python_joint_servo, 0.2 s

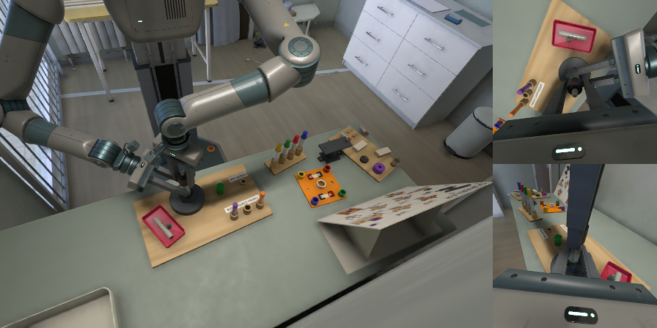R joints 13 43 -50 112 -130 21 -15, 522 -67 94, 50 76 -41, 84 -55 0, 25. L joints 79 7 -101 95 -102 78 44, 520 -71 144, -1 0 -100, -73 -68 1, 43. Torso joints 811. Base. Camera 992 -122 847, -53 29 -80, 39 92 8
right.servo_j([0.228, 0.746, -0.872, 1.962, -2.260, 0.371, -0.261])
right.gripper.move(0.025)
left.servo_j([1.380, 0.122, -1.770, 1.667, -1.784, 1.367, 0.763])
left.gripper.move(0.043)
torso.move(0.811)
base.move(0.000, 0.000, 0.000)

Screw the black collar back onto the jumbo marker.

right.servo_j([0.227, 0.745, -0.871, 1.962, -2.263, 0.370, -0.261])
right.gripper.move(0.000)
left.servo_j([1.341, 0.129, -1.720, 1.668, -1.819, 1.413, 1.365])
